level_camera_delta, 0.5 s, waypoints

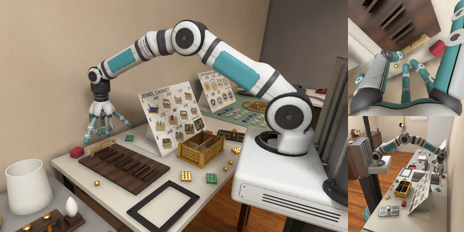R -289 416 870, 0 100 0, -83 0 56, 20, tips 0 -18 147, 113 -37 129, 11 15 147, -11 15 147, -112 -36 129. Base. Camera 518, 2 35 94, 100 -5 0

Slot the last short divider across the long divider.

R501545501500501500501i500499500m500500500r500500500l500500500 B500500500
